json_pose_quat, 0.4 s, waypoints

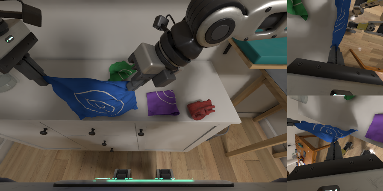R 315 28 1046, 6 61 -79, 48 -71 -51, 2. L 323 260 1061, 0 -9 -100, -100 -2 0, 2. Base. Head 0 54. Camera 113 0 1285, 58 0 -81, 0 -100 0
{"right": {"position": [0.315, 0.028, 1.046], "rotation": [0.302, -0.919, -0.228, -0.109], "gripper": 0.002}, "left": {"position": [0.323, 0.260, 1.061], "rotation": [0.030, 0.712, -0.701, 0.032], "gripper": 0.002}, "base": [0.000, 0.000, 0.000], "head": [0.000, 0.948]}

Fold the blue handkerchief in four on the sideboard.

{"right": {"position": [0.305, 0.028, 1.044], "rotation": [0.315, -0.938, -0.126, -0.069], "gripper": 0.000}, "left": {"position": [0.314, 0.261, 1.059], "gripper": 0.000}}
